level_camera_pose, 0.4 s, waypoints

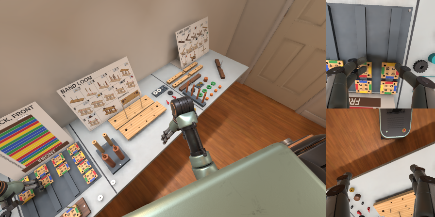R 71 652 323, 0 100 0, -92 0 -38, 126, tips 0 -75 146, 12 74 147, -12 74 147. L -590 735 71, 1 100 0, -71 1 -70, 63, tips 0 41 146, 12 -40 147, -12 -39 146. Base. Camera 787, 0 80 60, 100 0 0
R518663331500600500408500462126t500500500i500500500m500500500 L352684268501600500429501430063t500500500i500500500m500500500 B500500500

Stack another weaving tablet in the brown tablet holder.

L340684269500600500429500430064 B499500500
